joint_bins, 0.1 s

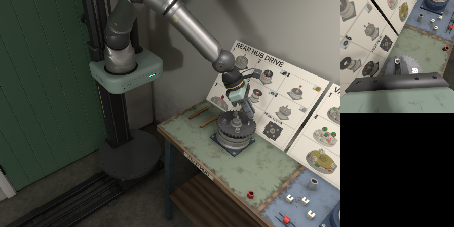R joints 11 40 31 96 -26 16 0, 689 171 948, 50 29 -82, 51 -86 0, 13. Torso joints 511. Base. Camera 1063 -514 1559, -59 48 -65, 62 78 1

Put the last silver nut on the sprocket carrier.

127 129 127 128 128 127 128 18 128 128 128 128
